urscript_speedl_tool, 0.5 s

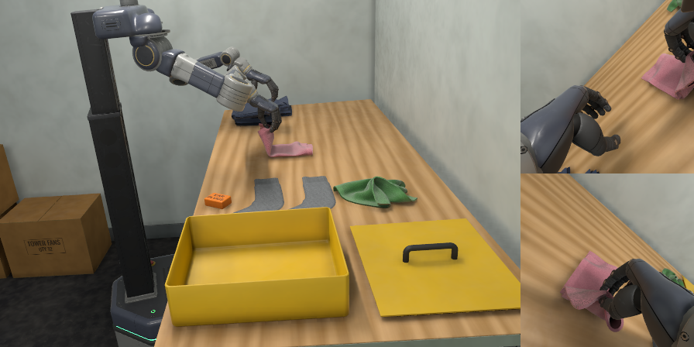R -5 537 1777, 1 100 0, 100 -1 -5, 3, tips 16 40 123, 22 57 125, 4 58 125, -13 54 122, -28 55 110. L -14 480 2001, 16 99 -4, -95 17 27, 45, tips 15 -17 124, 21 -77 126, 4 -77 125, -12 -77 122, -28 -79 109. Base. Camera 639, -3 38 93, 100 8 0

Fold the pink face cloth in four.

speedl(in_tool([-0.001, 0.025, -0.005, 0.07, 0.00, 0.00]), a=5) # right
rq_move(255) # right
set_thumb([0.000, 0.000, 0.000]) # right
set_index([0.000, 0.000, 0.000]) # right
set_middle([0.000, 0.000, 0.000]) # right
set_ring([0.000, 0.000, 0.000]) # right
set_little([0.000, -0.003, 0.000]) # right
speedl(in_tool([0.000, 0.000, 0.000, 0.00, 0.00, 0.00]), a=5) # left
rq_move(135) # left
set_thumb([0.000, 0.000, 0.000]) # left
set_index([0.000, 0.000, 0.000]) # left
set_middle([0.000, 0.000, 0.000]) # left
set_ring([0.000, 0.000, 0.000]) # left
set_little([0.000, 0.000, 0.000]) # left
set_base([0.000, 0.000, 0.000])
